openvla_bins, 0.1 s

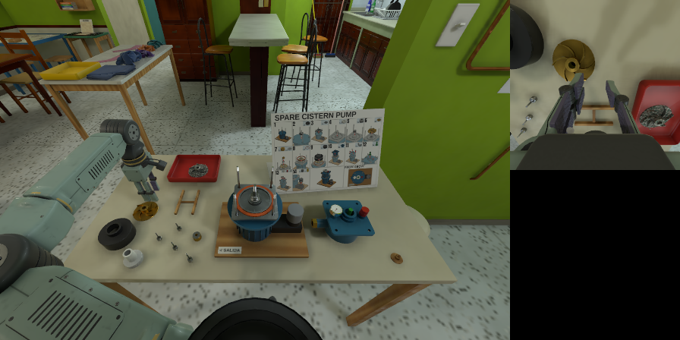R -362 77 700, -1 73 69, 0 -69 73, 37. Base. Head 0 43. Camera 592, 0 -73 -68

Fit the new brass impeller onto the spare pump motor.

123 135 124 128 128 128 79 128 128 128 128 128
